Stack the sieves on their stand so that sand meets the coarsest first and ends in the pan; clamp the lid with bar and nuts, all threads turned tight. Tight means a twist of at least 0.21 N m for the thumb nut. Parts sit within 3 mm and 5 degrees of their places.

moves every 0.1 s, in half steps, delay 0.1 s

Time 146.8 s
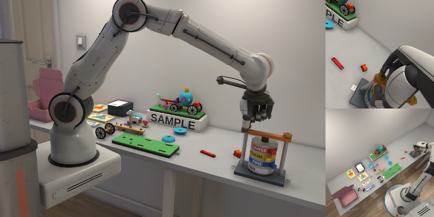C516 R582591494502600503544496590020t524539655i524598657m509562605r486557594l469556584e473493465

R527498493i501494499
R532498535i501494498
R518498553i500498499
R490498534i500501500
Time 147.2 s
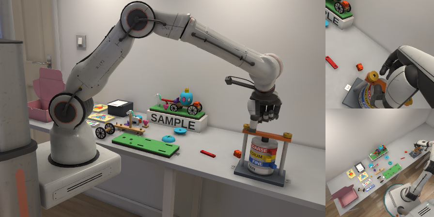C516 R588592499501600503544496590017t524539655i525592656m509562605r486557594l470555585e478497466

R468498512
R460498512501500498500
R460498522t504502499
R464498530t505505499
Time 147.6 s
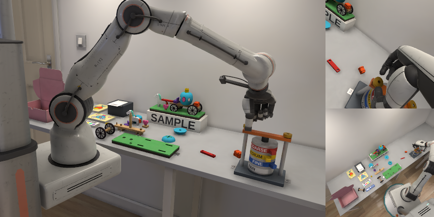C516 R582591501502600504544496590023t522534656i525594656m509562605r486557594l470555585e473493467

R468498510t504507498
R466498465t503507498
R478500448t500502499
R506500466t499499500
